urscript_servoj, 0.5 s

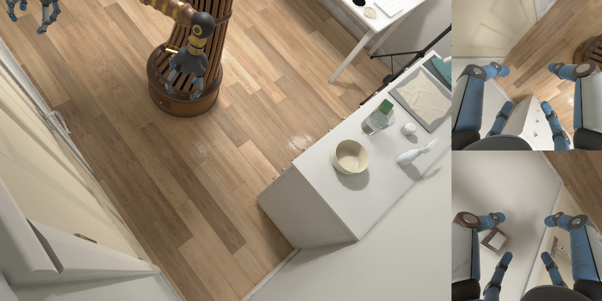R joints 21 100 -97 97 65 -75 -8, 819 28 1212, 56 0 -83, 0 100 0, 116, tips 0 -73 179, 63 0 179, 0 63 179, -63 0 179. L joints -12 97 87 123 -82 -93 -21, 492 602 1206, 27 4 -96, 2 -100 -3, 114, tips 0 72 179, 62 0 179, 0 -62 179, -62 0 179. Torso joints 453. Camera 927 1149 2245, -35 -20 -92, -77 62 16
servoj([0.3590, 1.7386, -1.6917, 1.6872, 1.1264, -1.3103, -0.1414]) # right
rq_move(103) # right
set_thumb([0.000, -0.073, 0.179]) # right
set_index([0.063, 0.000, 0.179]) # right
set_middle([0.000, 0.063, 0.179]) # right
set_ring([-0.063, 0.000, 0.179]) # right
servoj([-0.2039, 1.6864, 1.5194, 2.1505, -1.4243, -1.6181, -0.3591]) # left
rq_move(106) # left
set_thumb([0.000, 0.072, 0.179]) # left
set_index([0.062, 0.000, 0.179]) # left
set_middle([0.000, -0.062, 0.179]) # left
set_ring([-0.062, 0.000, 0.179]) # left
set_torso([0.453])

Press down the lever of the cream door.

servoj([0.3910, 1.6714, -1.8217, 1.7489, 0.7068, -1.2286, 0.0601]) # right
rq_move(138) # right
set_thumb([0.000, -0.060, 0.178]) # right
set_index([0.049, 0.000, 0.177]) # right
set_middle([0.000, 0.049, 0.177]) # right
set_ring([-0.049, 0.000, 0.177]) # right
servoj([-0.3610, 1.6502, 1.6475, 2.1241, -1.1774, -1.4911, -0.2047]) # left
rq_move(141) # left
set_thumb([0.000, 0.055, 0.177]) # left
set_index([0.043, 0.000, 0.176]) # left
set_middle([0.000, -0.043, 0.176]) # left
set_ring([-0.043, 0.000, 0.176]) # left
set_torso([0.456])
